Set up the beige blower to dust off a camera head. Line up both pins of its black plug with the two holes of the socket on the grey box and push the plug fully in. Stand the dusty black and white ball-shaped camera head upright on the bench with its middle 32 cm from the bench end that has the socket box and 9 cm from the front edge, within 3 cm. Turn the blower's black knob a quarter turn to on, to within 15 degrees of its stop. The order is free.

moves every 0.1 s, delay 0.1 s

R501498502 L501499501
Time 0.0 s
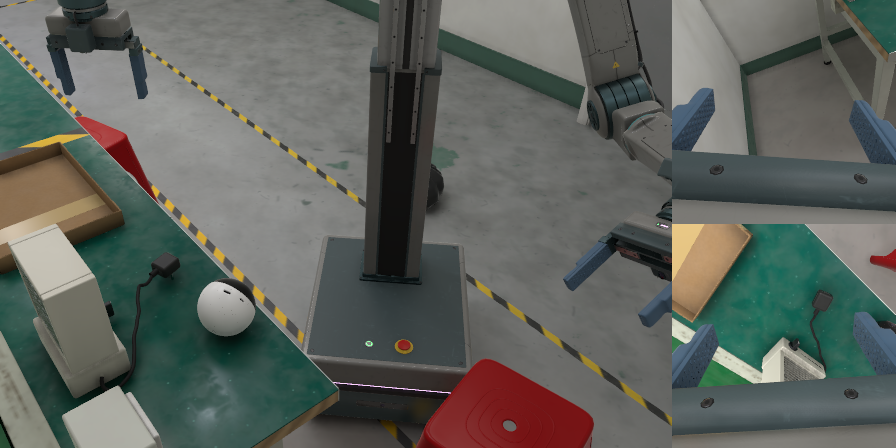C538 R410616482500600500599500489110e379521557 L583638388424541449461535585110e629633505

R501501502e501499497 L501502501
R501508502e501506497 L501508501e499509499
R500517502e501515497 L501517501e499518499
R500522501e501521498 L501522501e499524499
R500521501e501520498 L501521500e499523499
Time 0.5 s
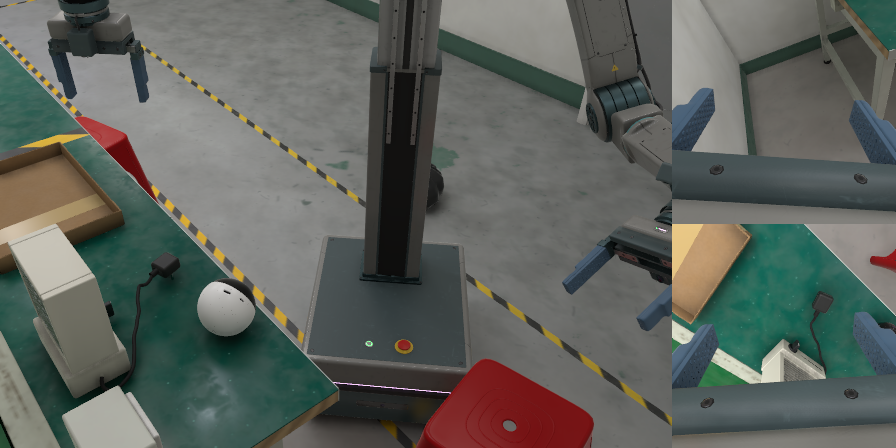C538 R410618482500600500599500489110e379523557 L583640388424541449461535585110e629635505

R501513501e501513498 L501514500e499516499
hold
hold
L501499502
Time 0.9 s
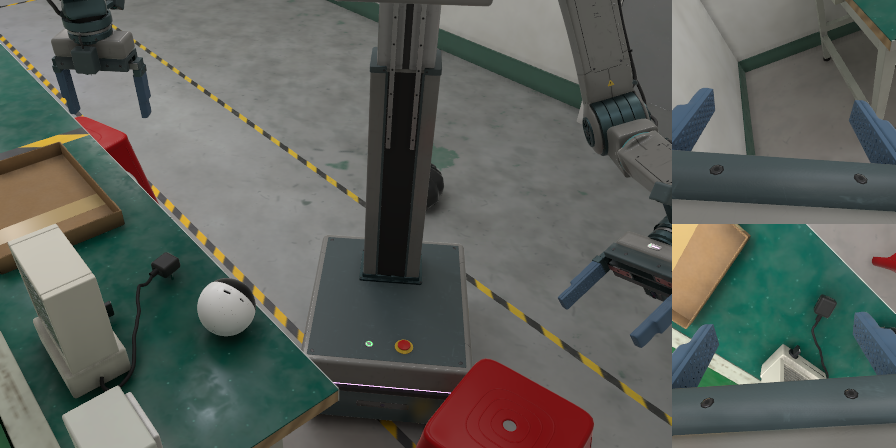C538 R410624482500600500599500489110e379529557 L583646388424541449461535585110e629641505

hold
hold
hold
R501505502497502500495
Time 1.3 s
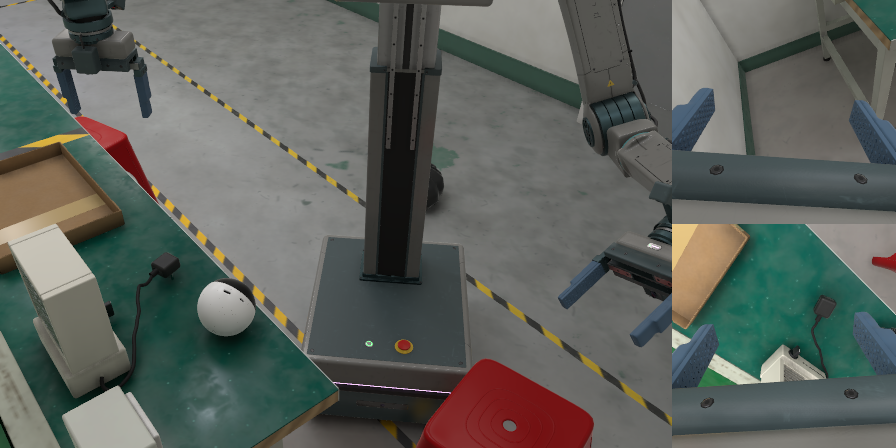C538 R410624482500600500599500489110e379529557 L583646388424541449461535585110e629641505

R504512503493503499491
R508523500489505499500
R511529498487506499486
R509527497489506500500e500563519
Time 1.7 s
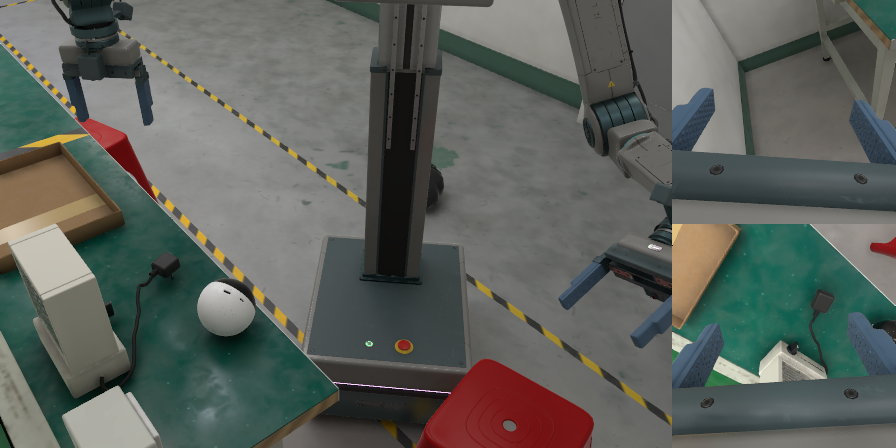C538 R412629482501600492599498486096e376545565 L583646388424541449461535585110e629642505

R511521495492505501500
R510515494494504501500
R510512494494503501500
R508512496495503501500
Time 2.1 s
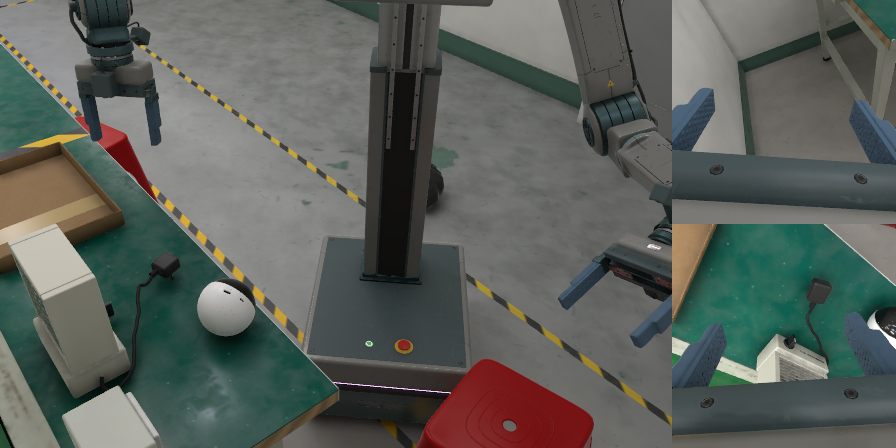C538 R415637480500599483598496480096e377571571 L583646388424541449461535585110e629641505

R508512497495503501500
R508512496495503501500
R509515494494504501496
R514526490492507502500
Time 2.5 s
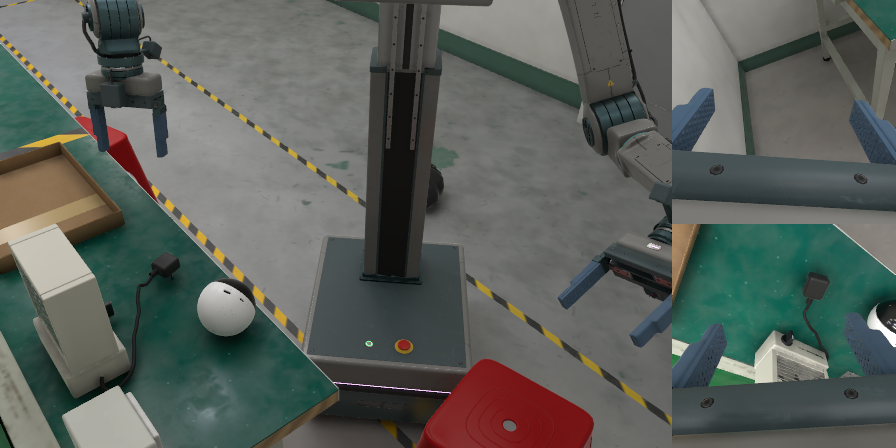C538 R417641478499597477597496477096e381585573 L583646388424541449461535585110e629641505

R519537486489511503491
R523547484488514505500
R524552484488517507487
R523552485489518508500
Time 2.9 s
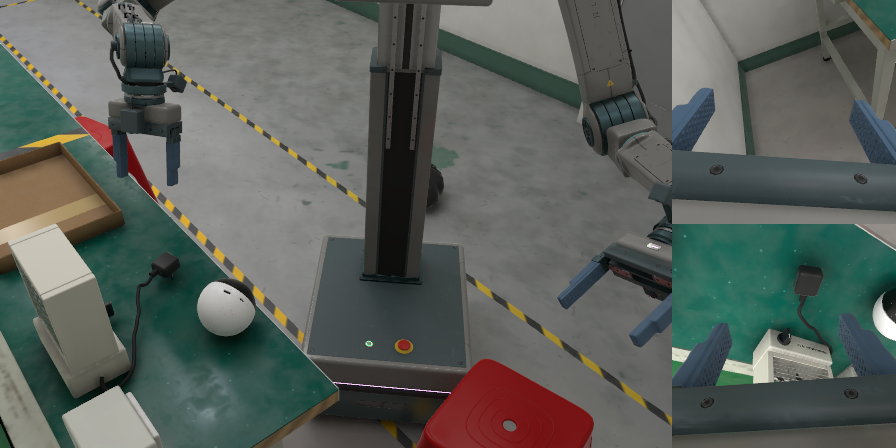C538 R423654473492594467594496466083e395613576 L583646388425541449461535585110e629641505

R523549486490517508495
R521541487492515508500
R518533489493512507500
R512521493496508505500
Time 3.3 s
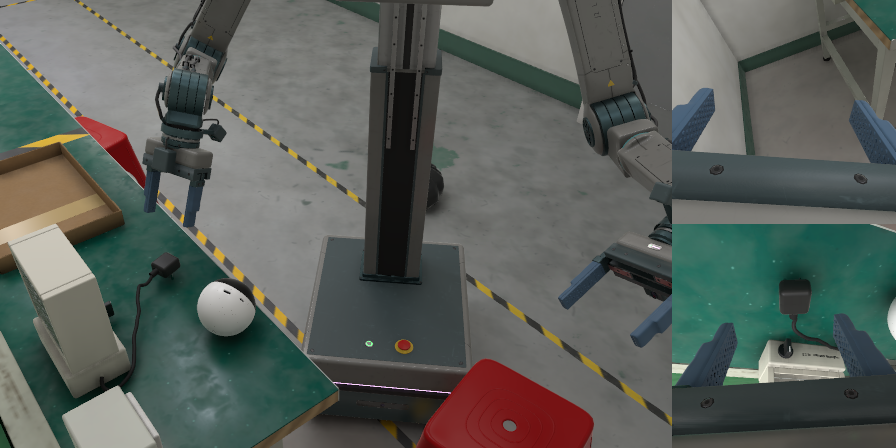C538 R430670468477589460586499449078e428642578 L583646388424541449461535585110e629641505

hold
R502503500499502501500
hold
hold
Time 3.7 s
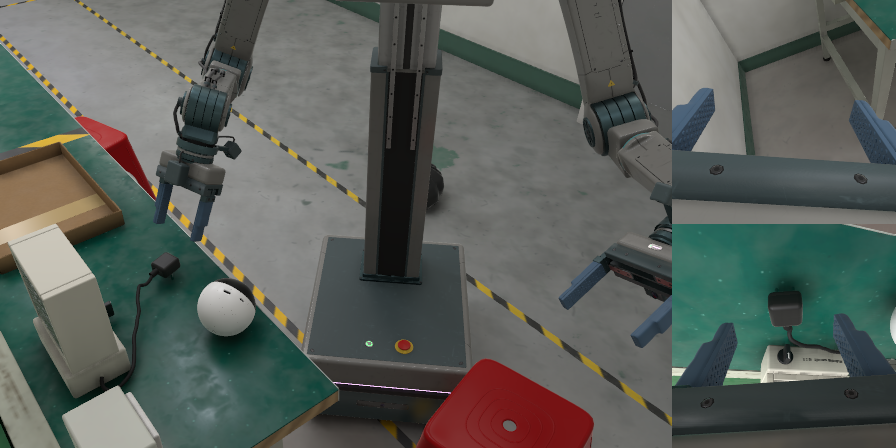C538 R432674467472587459583500445078e442648577 L584646388424541449461535585110e629641505

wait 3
R500498501
R500498502
hold
hold
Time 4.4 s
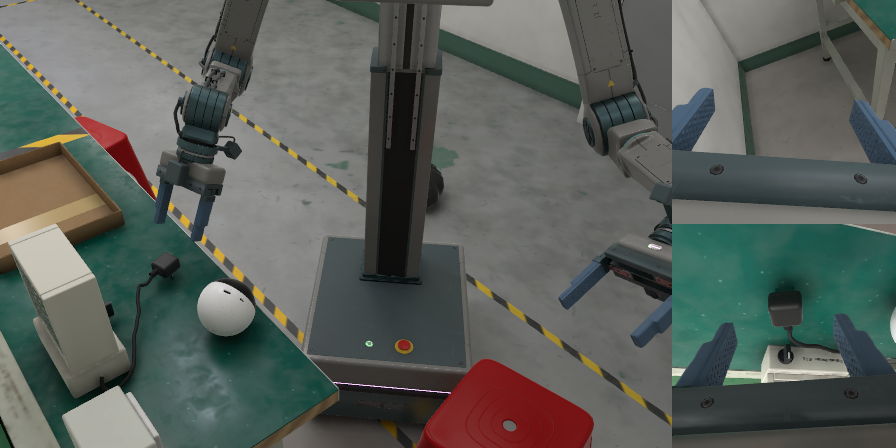C538 R432674467472587458583500445078e442649577 L583646388424541449461535585110e629641505

hold
R494509491500500500486
R488519481500500500476
R485526476
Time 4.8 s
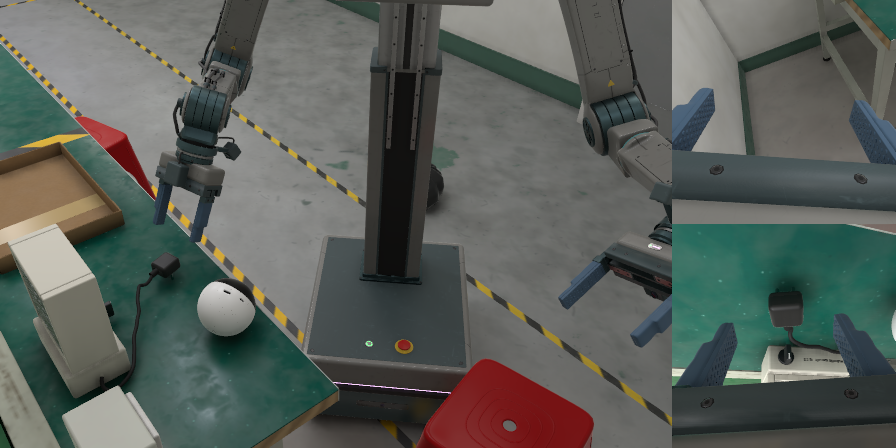C538 R431675466472587459583500445078e442648577 L584646388424541449461535585110e629641505

R486527478500501500470
R489525483
R492520488
R495513494
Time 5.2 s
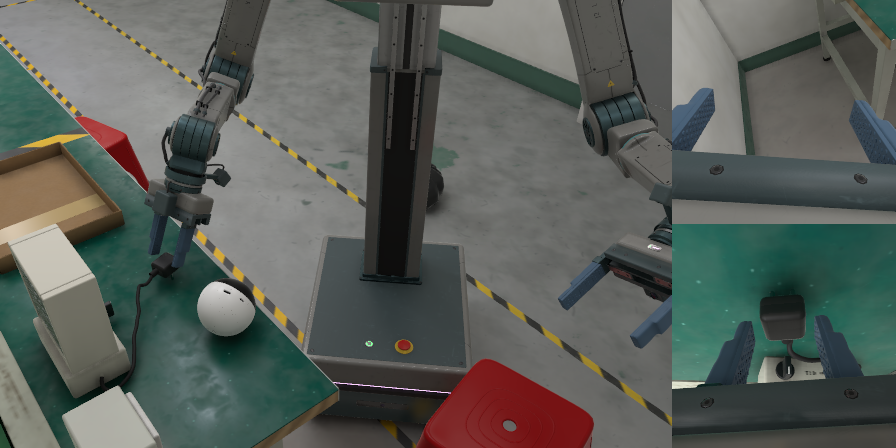C538 R427684458472587459583500444048e443650571 L583646388424541449461535585110e629641505

hold
hold
R500499501500500500460
R501499501500500500460
R501499501500500500460
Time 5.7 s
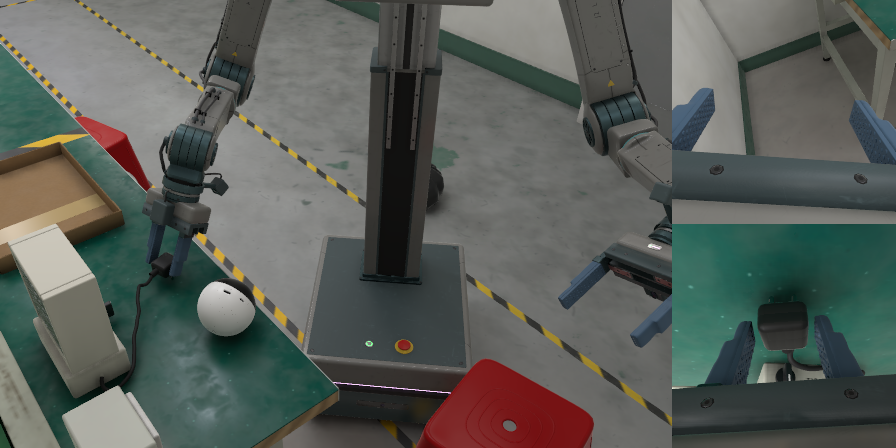C538 R426687457472587459583500444048e444650570 L583646388424541449461535585110e629641505

hold
R500498501500500500464
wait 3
R500499500
hold
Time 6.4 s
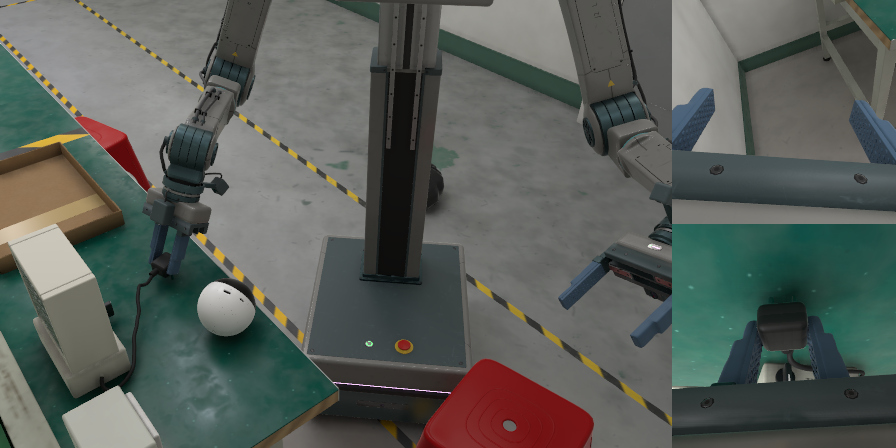C538 R426687457472587459583500444035e444650570 L583646388424541449461535585110e629641505

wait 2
R503482494501497503500
R506465486503493507500
R510453475506487514500
R513453466509481520500
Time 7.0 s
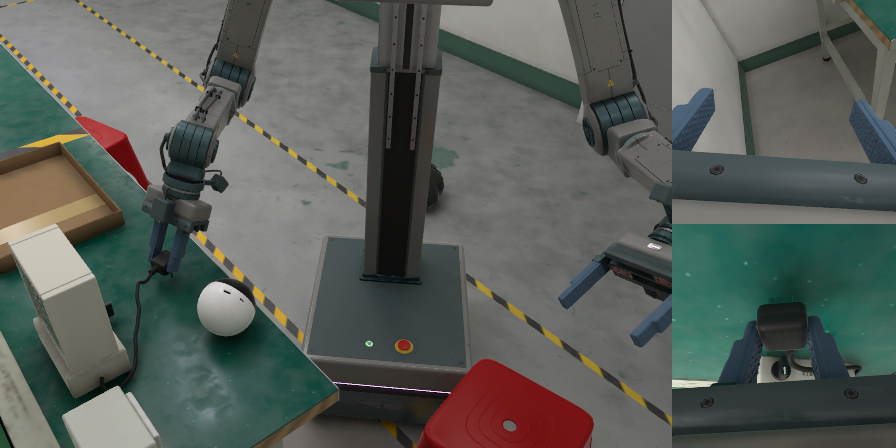C538 R427683455471586459584503446035e445651567 L583646388424541449461535585110e629641505

R516464460513476524500
R518474456515474526500
R518483456517472527500
R518486456518472527500
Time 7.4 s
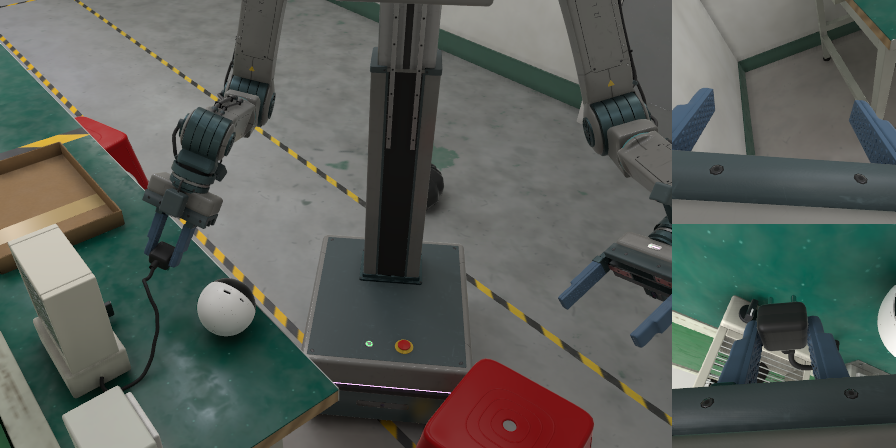C538 R431670443460583461591530470035e459654550 L583646388424541449461535585110e629641505

R517487457519471527500
R517488458520471525500
R517488459521471525500
R516490460522471524500
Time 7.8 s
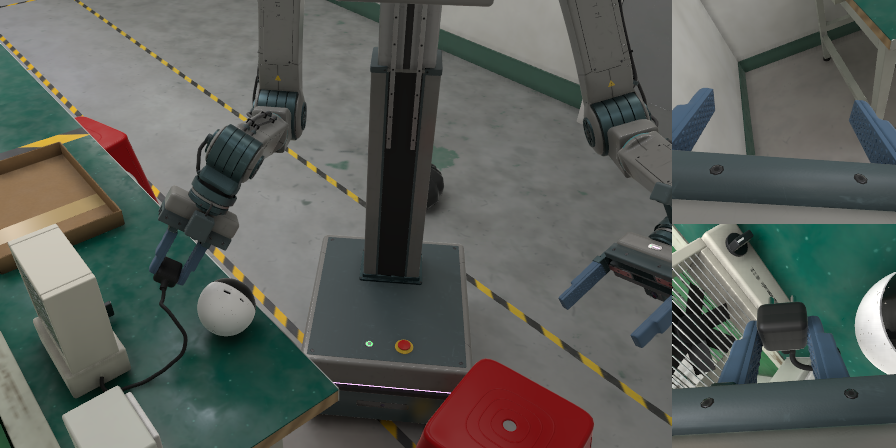C538 R437666429448577463580559508035e475653534 L584646388424541449461535585110e629641505

R515496462522471524500
R514502464522471523500
R514508466523472523500
R514512467523472523500
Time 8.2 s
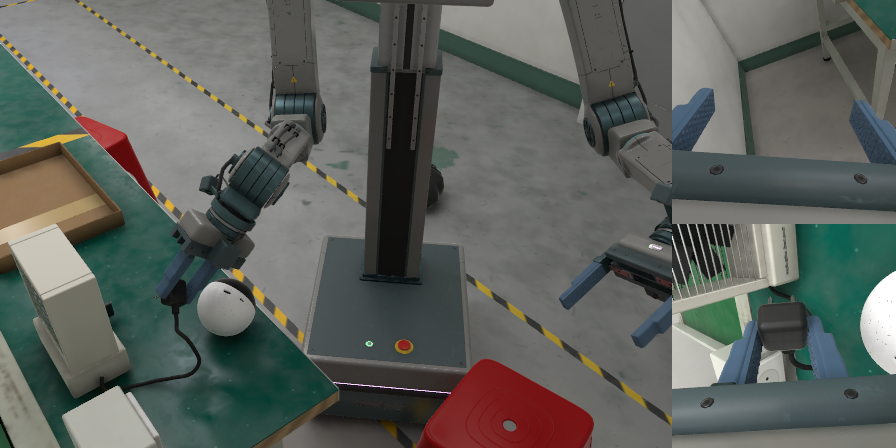C538 R442665416439571463553570548035e484649523 L584647388424541449461535585110e629641506

R513513467523472523500
R513514467523471522500
R513514468523471523500
R513514468523471523500
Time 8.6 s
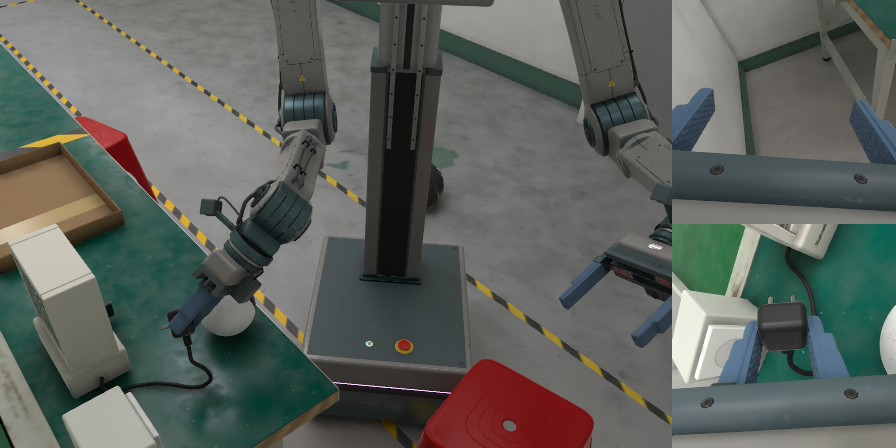C538 R447669404434564461514562577035e489645516 L584646388424541449461535585110e629641506

R513515469523472523500
R512514469523472524500
R512514469523472524500
R511514470522473523500
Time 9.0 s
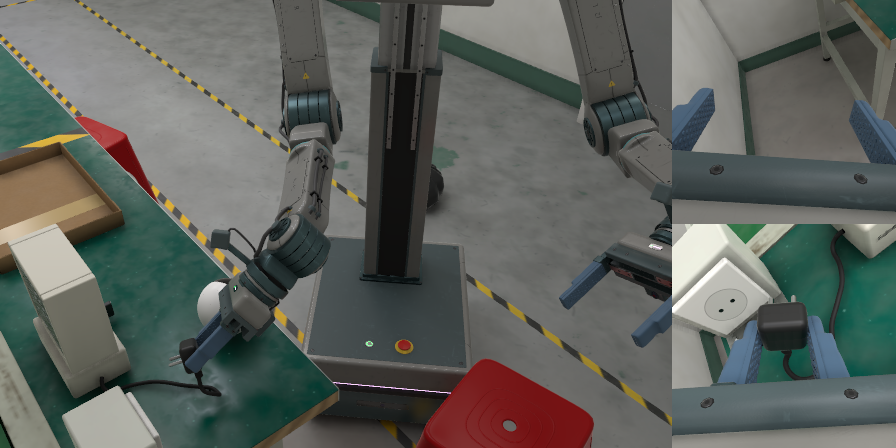C538 R452674393431557455473538588035e491641509 L584646388424541449461535585110e629641506

R506513470520476521500
R499513471517480517500
R490510475511487511500
R484507480505493506500
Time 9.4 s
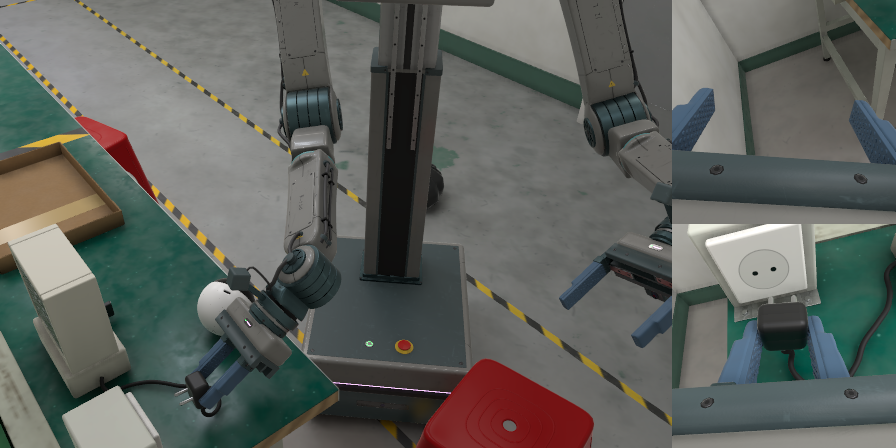C538 R455679383432551448443506582035e491636501 L584646388424541449461535585110e629641506

R485503488
hold
R496499499
hold
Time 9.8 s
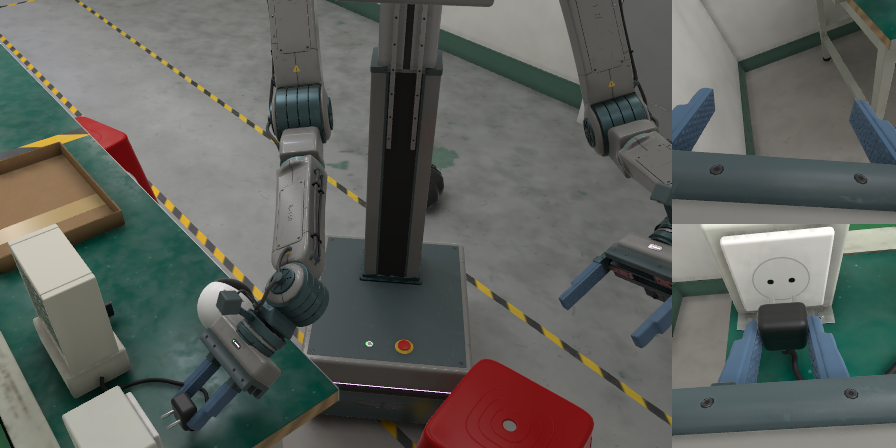C538 R451681377432550446438499578035e487632495 L584646388424541449461535585110e629641506

hold
hold
R497499500
R496499498500499500500
R495499497
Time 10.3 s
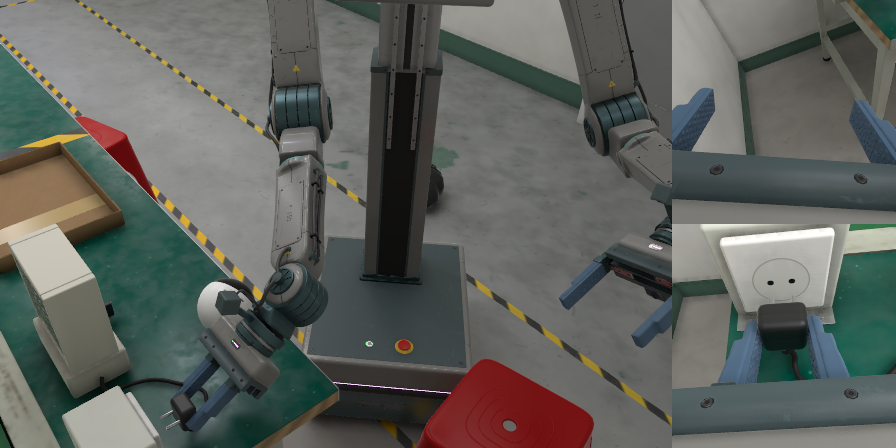C538 R451681377432550446438499578035e487632495 L584646388424541449461535585110e629641506

R494499496
R493499497
R493499497
R493499497
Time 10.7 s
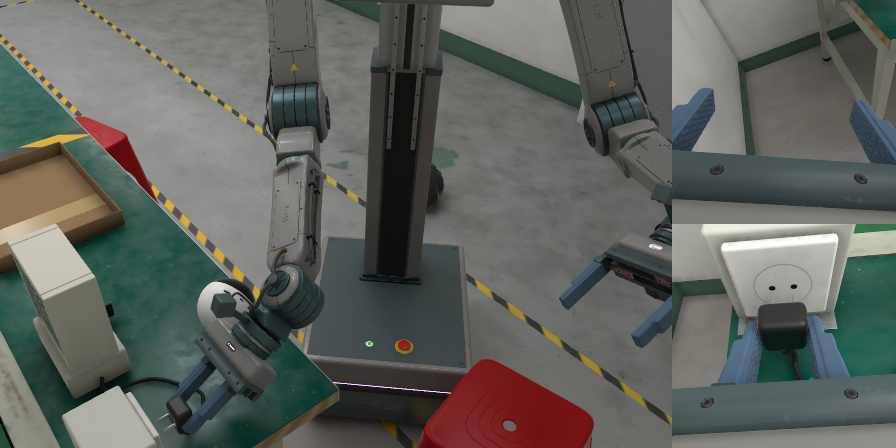C538 R450681376433550446437499578035e486630494 L584646388424541449461535585110e629641506

R493498496
R492498496499499500500
R492499496
R492499496
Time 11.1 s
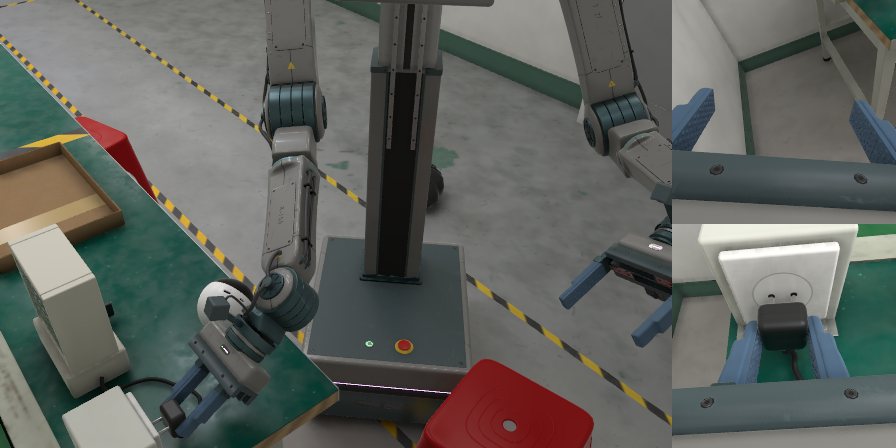C538 R448680375433550446437499578035e484629492 L584646388424541449461535585110e629641506

R493499496
R493499496
R491499495
R490499494
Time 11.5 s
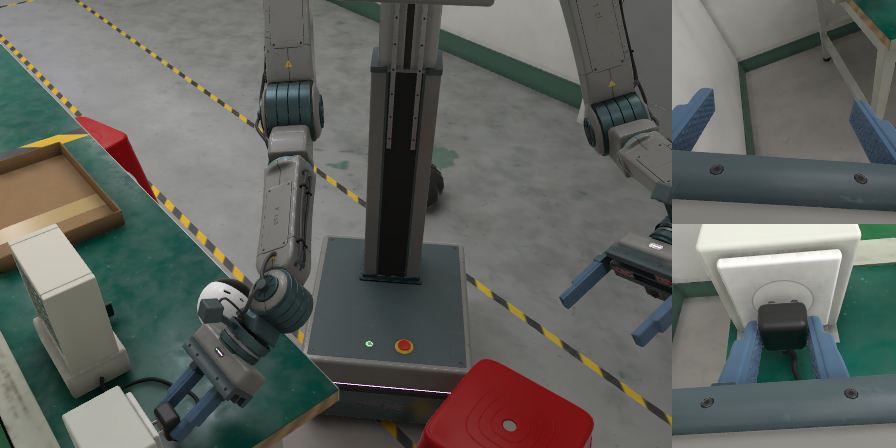C538 R446681374433551446437499577035e483628491 L584646389424541449461535585110e629641506

R489499493
R490499494
R489499493
R488499492
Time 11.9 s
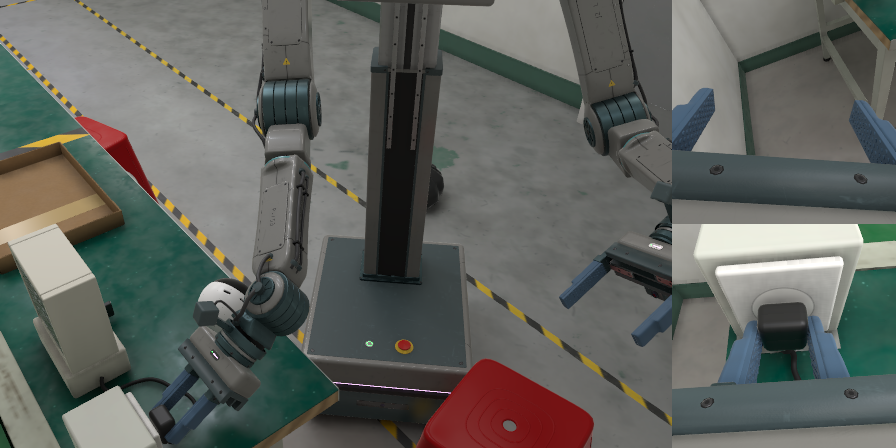C538 R445681372433551446437499578035e482626489 L584646389424541449461535585110e629641505

R486499491
R485499490
R483499488
R484499489
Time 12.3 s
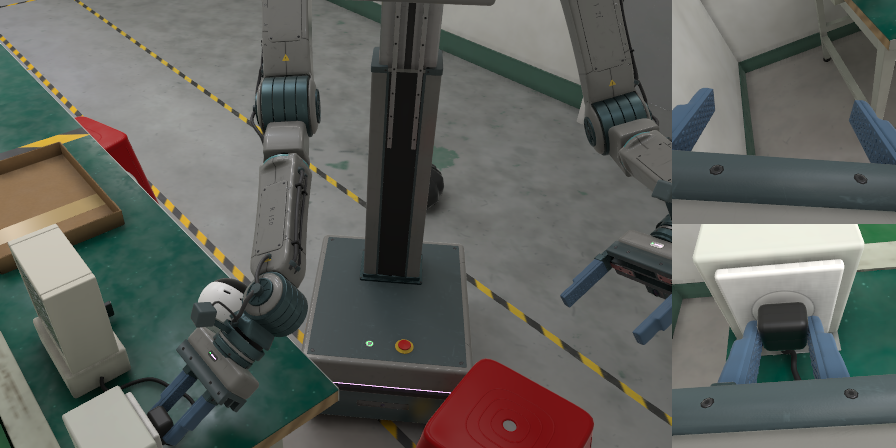C538 R444681372433551446437499578035e481624487 L584646389424540449461535585110e629641505

R498501499499500500500
R498500500
hold
R497500500499500501500
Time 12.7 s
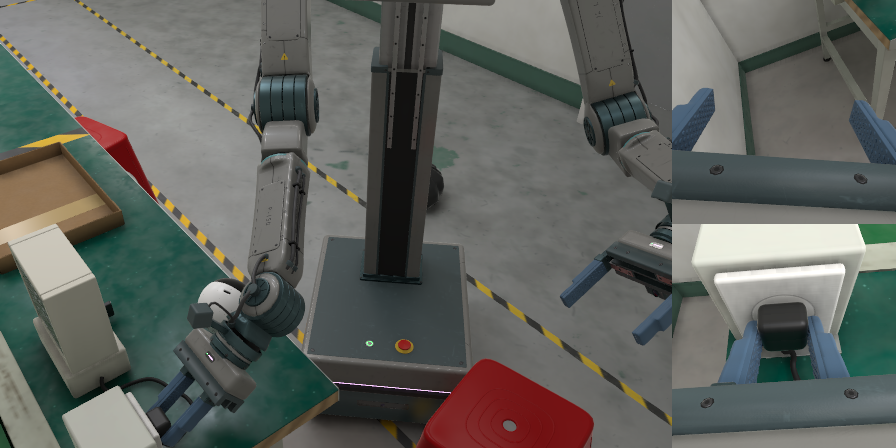C538 R444681372433552446437499578035e481624487 L584646388424541449461535585110e628641505

hold
R497500499 L500499501
R498499500
R500499502
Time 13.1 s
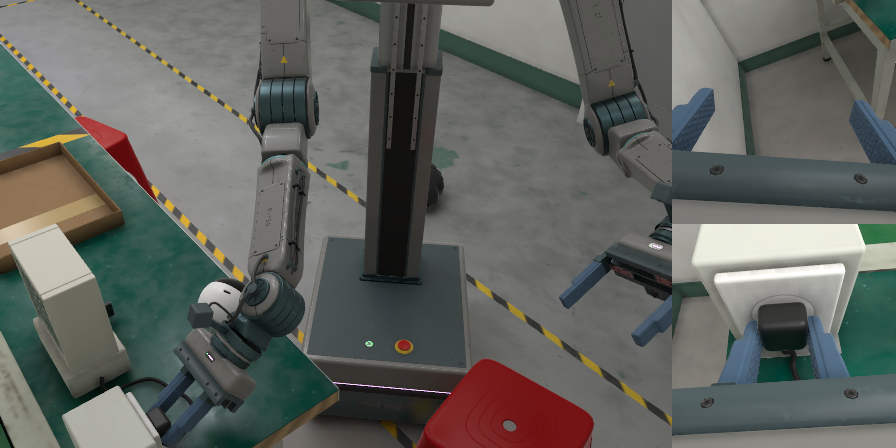C538 R444681372433552446437500578035e481625488 L584646388424541449461535585110e629641505

R501499503
hold
R502499503499500501500
L500498502
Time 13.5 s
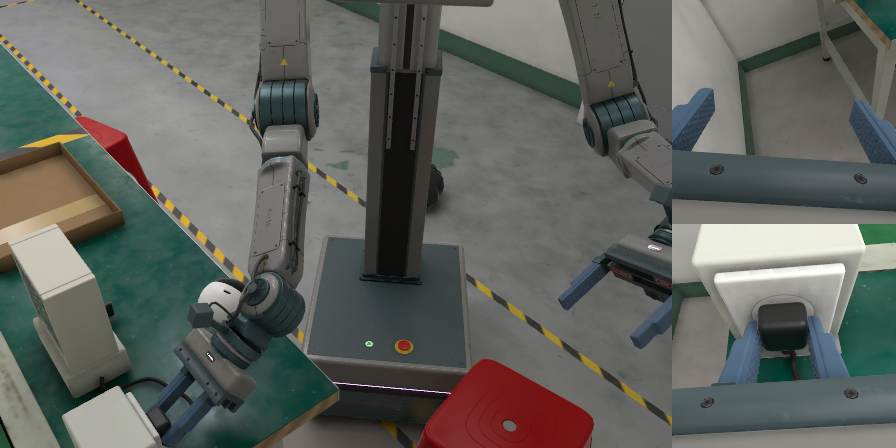C538 R444681372433551446437500578035e481626489 L583647388424541449461535585110e629641505

hold
hold
R500498502500500500500
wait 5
L500498501
hold
R500498502500500500521
hold
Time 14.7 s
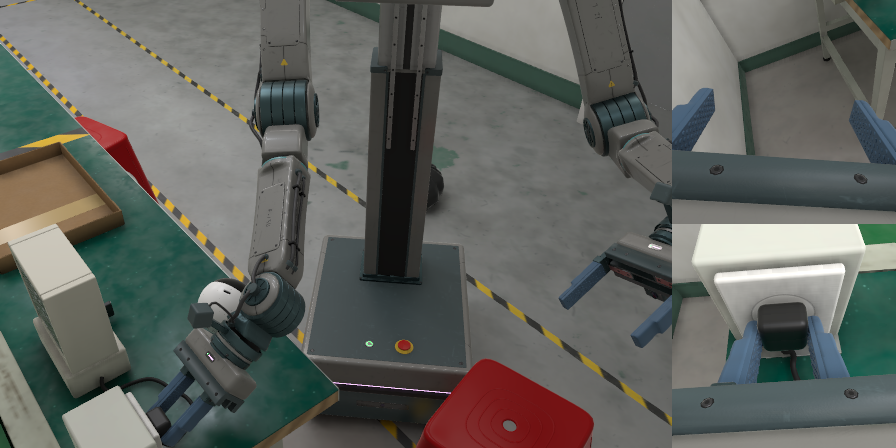C538 R444681372433551446437499578035e481626489 L584646388424541449461535585110e629641506

hold
hold
hold
R499498501
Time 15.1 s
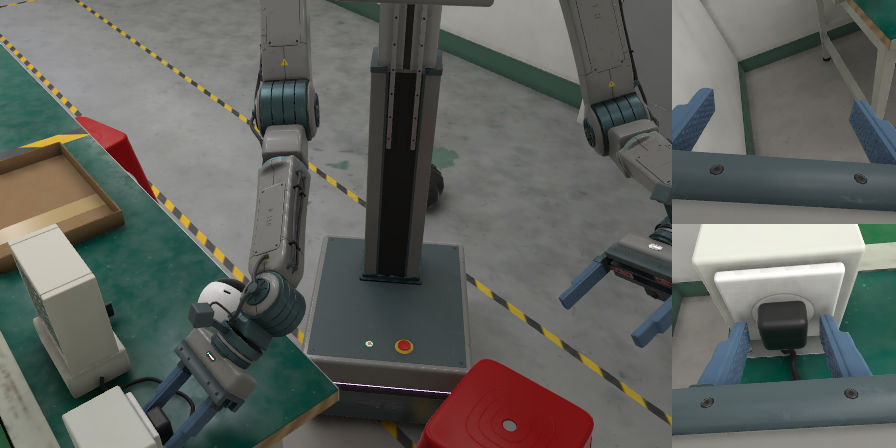C538 R444680372433551446437499578056e481626489 L584646388424541449461535585110e629641506

R501497502 L499499501
R511491510498500501500
R522483520497501499508
R527477530493509492500
R524472534488517484512
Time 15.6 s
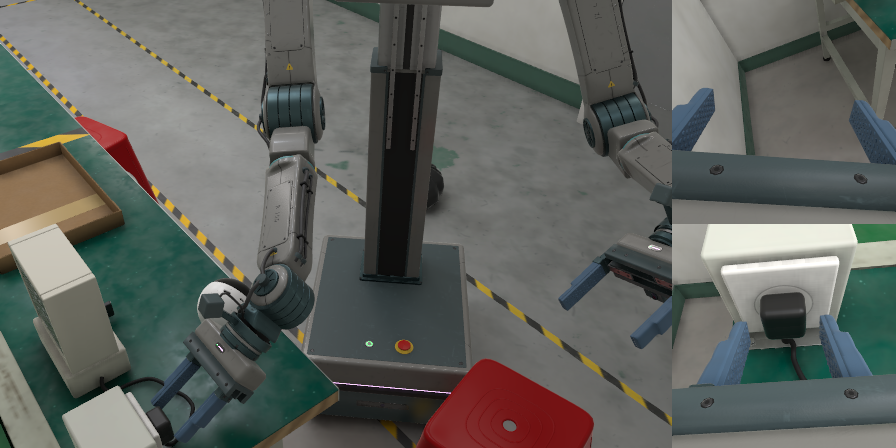C538 R448678375433551446437501578056e484630493 L583647388424541449461535585110e629641506

R514474532483525476500
R505479527479530472517
R499483523478533469500
R498485522477534468504
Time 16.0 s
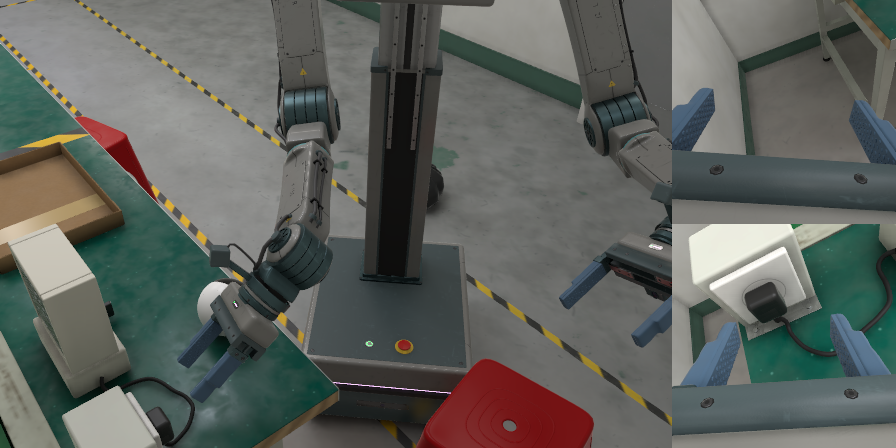C538 R453670385434559453465531588073e490636501 L584646388424541449461535585110e629641506

R498484522477534468500
R499483522477533468505
R499483522478533468500
R500485524478533468509
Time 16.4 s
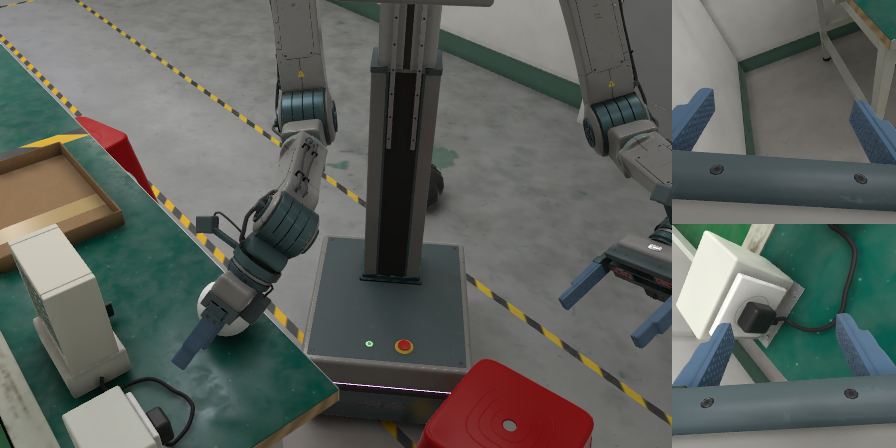C538 R453665392442571460515558580082e489638503 L584646388424541449461535585110e629641506

R502488530480534468500
R504491538482534467511
R505493546484534466500
R507495551484534465508
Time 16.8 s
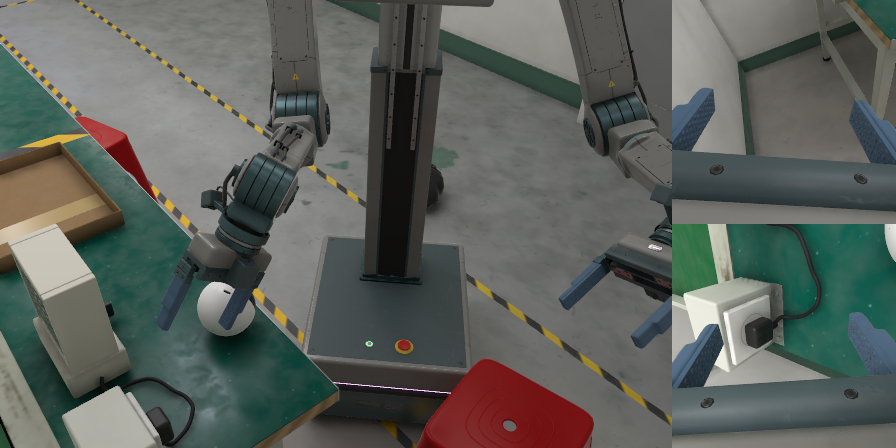C538 R454661402456582463564558551102e486641508 L584647388424541449461535585110e629641506

R508497556486534465500
R510501559487533466500
R511506563490530468500
R512511564493526471500
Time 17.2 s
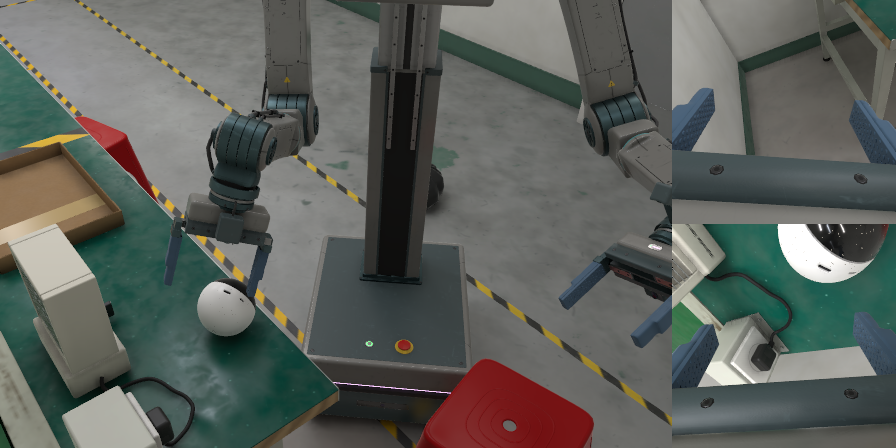C538 R457661420475589462594531512110e480648521 L584646388424541449461535585110e629641506

R511512559496521475500
R510511550497516480500
R507507532498510487500
R503504517
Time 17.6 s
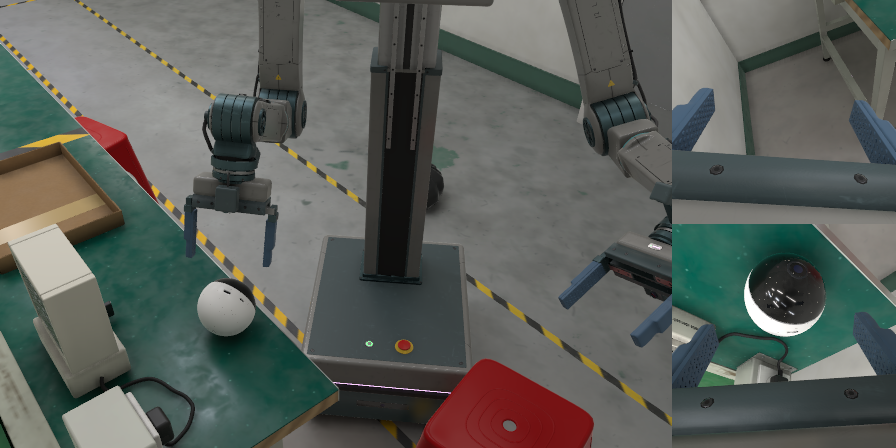C538 R460664438491591461599504487110e473654539 L584646388424541449461535585110e629641505

hold
hold
hold
hold
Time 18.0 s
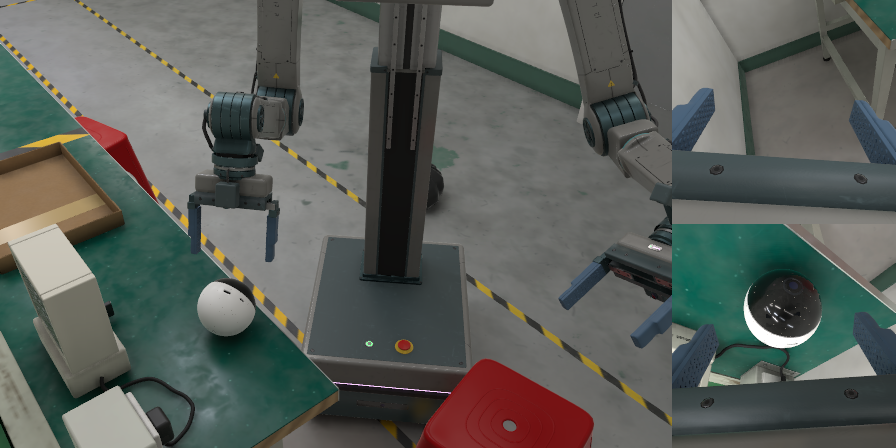C538 R461665441494592460599500485110e472655544 L584647388424541449461535585110e629641505

hold
hold
R499499501
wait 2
R497509491
R495519482
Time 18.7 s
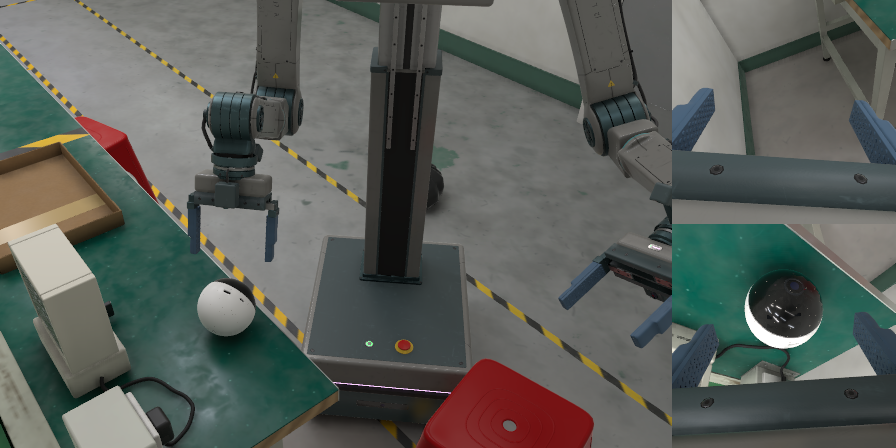C538 R461665441494592460599500485110e471655544 L583647388424541449461535585110e629641505

R493532474499500499500
R494539473
R495541477
R496538482
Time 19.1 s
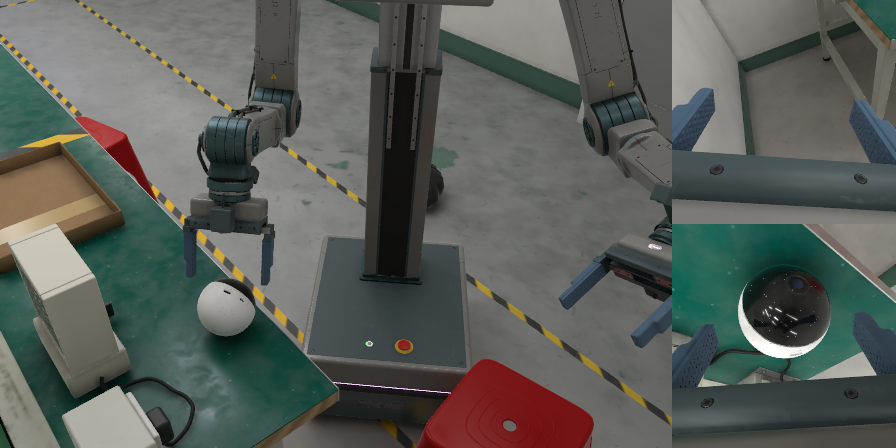C538 R459674434494592460599500485110e470654541 L584647388424541449461535585110e629641505

R498531486
R498524490
R499514494
hold
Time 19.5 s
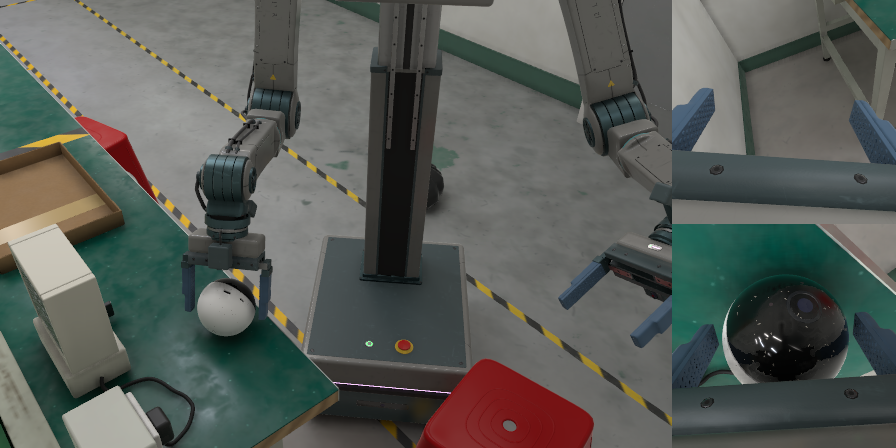C538 R458686428494591460599499485110e470653538 L583646388424541449461535585110e629641505

R500501500
R500500501500500500477
hold
hold
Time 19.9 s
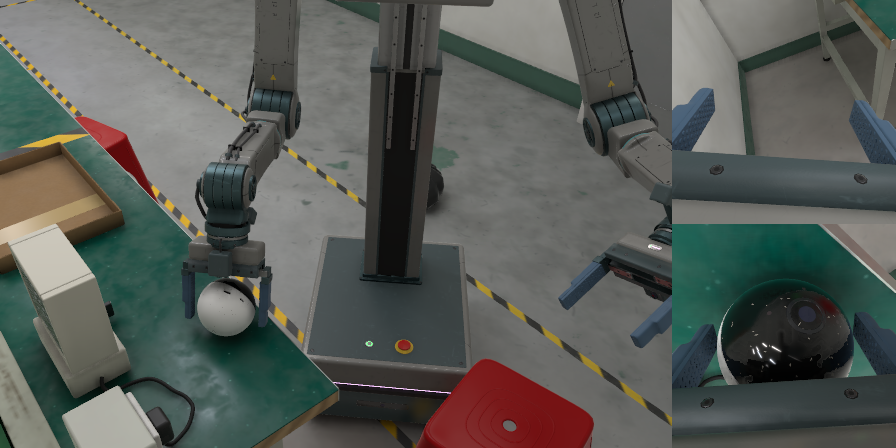C538 R458688427494591460599499485110e470653538 L583646388424541449461535585110e629641505

hold
hold
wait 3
R492485506500502500500
R484474513500505500500
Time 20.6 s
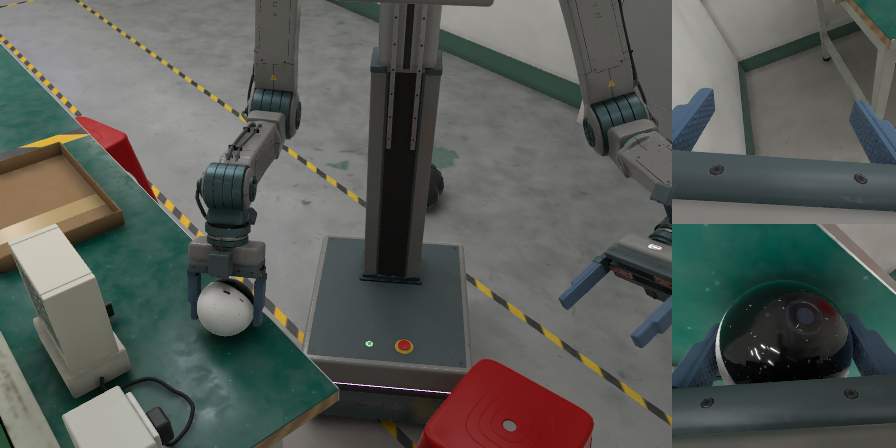C538 R458688427494591460599499485092e470653538 L584646388424541449461535585110e629641505

R475474520499511500500
R470483526500517500500
R466492529500522501500
R464497530500524501500
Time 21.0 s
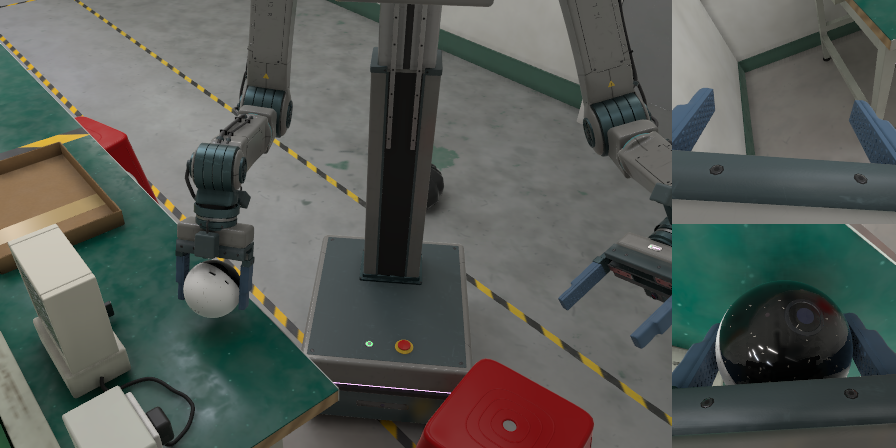C538 R451681432490591460597499475092e465654541 L583646388424541449461535585110e629641505

R465499529500524500500
R466501528500522500500
R473508523500517500500
R480516517500512500500
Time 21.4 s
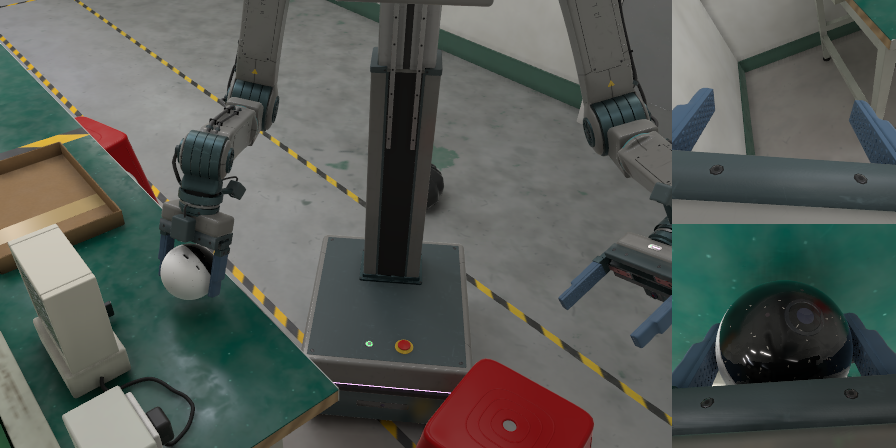C538 R440681442480591465587500450092e457653549 L584647388424541449461535585110e629641505

R488518511
R494515506
R497509503
hold
